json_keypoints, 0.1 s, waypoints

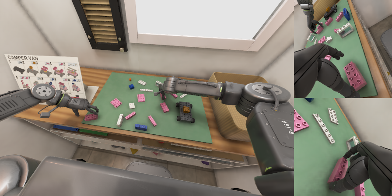R 575 -22 32, 4 -7 -100, 94 35 1, 40, tips 13 3 105, 13 75 105, 5 38 53, -9 35 47, -18 35 43. L 345 375 64, 0 0 -100, -33 95 0, 81, tips 12 11 103, 20 -88 105, 5 -89 106, -9 -33 56, -18 -32 50. Base. Head 8 51. Camera 128 13 539, 62 9 -78, 15 -99 0
{"right": {"points": [570.7, -12.9, 151.4, 546.7, -32.2, 31.6, 603.3, -11.4, 32.1], "thumb": [12.7, 3.2, 104.7], "index": [12.8, 74.5, 105.4], "middle": [5.1, 37.8, 52.5], "ring": [-8.9, 35.4, 46.9], "little": [-18.4, 34.8, 43.0]}, "left": {"points": [344.6, 375.3, 183.8, 328.7, 422.9, 63.7, 361.5, 327.8, 63.8], "thumb": [12.1, 10.7, 103.1], "index": [20.2, -87.6, 104.8], "middle": [5.3, -89.1, 105.6], "ring": [-8.7, -33.4, 55.7], "little": [-18.1, -32.5, 50.2]}, "base": [0.0, 0.0, 0.000], "head": [0.148, 0.895]}

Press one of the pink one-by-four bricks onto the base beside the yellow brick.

{"right": {"points": [570.4, -13.0, 148.3, 553.5, -29.7, 28.5, 596.1, -14.0, 28.9], "thumb": [13.7, 16.0, 104.6], "index": [13.5, 61.8, 105.3], "middle": [5.0, 37.3, 53.2], "ring": [-8.5, 35.1, 46.9], "little": [-18.0, 34.9, 43.2]}, "left": {"points": [343.8, 374.8, 184.2, 328.2, 422.3, 64.1, 360.6, 327.1, 64.3], "thumb": [12.2, 10.9, 103.5], "index": [20.2, -89.1, 104.7], "middle": [5.2, -89.4, 105.5], "ring": [-8.7, -33.9, 55.2], "little": [-17.9, -32.5, 50.3]}, "base": [-0.2, 0.3, 0.000], "head": [0.146, 0.895]}
